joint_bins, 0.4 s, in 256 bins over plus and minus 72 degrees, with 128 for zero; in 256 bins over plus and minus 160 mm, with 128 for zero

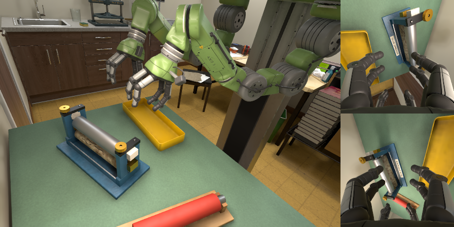R joints -1 11 73 44 143 127 -43, 657 -156 1060, 43 14 -89, -90 0 -44, 60, tips 18 -38 147, 18 38 146, -18 38 146, -18 -38 146. L joints -19 25 48 59 130 133 -32, 656 0 1061, 43 -14 -89, 90 0 44, 60, tips 18 38 147, 18 -38 147, -18 -38 147, -18 38 147. Torso joints 689. Base. Camera 899 411 1336, -55 -64 -54, -80 59 11

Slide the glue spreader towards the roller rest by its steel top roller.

129 129 127 128 129 127 128 122 128 128 128 128 128 128 128 128 128 128 128 128 127 129 127 127 128 127 129 121 128 128 128 128 128 128 128 128 128 128 128 128 128 139 96 135
